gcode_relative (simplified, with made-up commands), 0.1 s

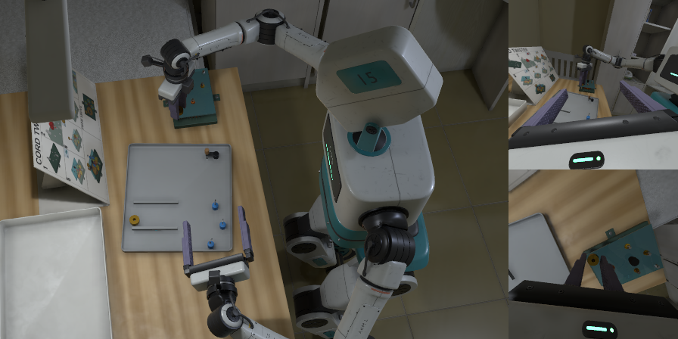R 510 -349 64, 1 0 -100, -51 -86 0, 34. L 438 108 259, 2 -99 -10, -94 -6 33, 128. Base. Camera 491 847 1814, -9 -49 -87, -99 10 5

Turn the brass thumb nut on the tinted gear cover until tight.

T1 G91 G1 X0.2 Y0.4 Z-0.1 A-0.1 B0.1 C11.8 S33.9
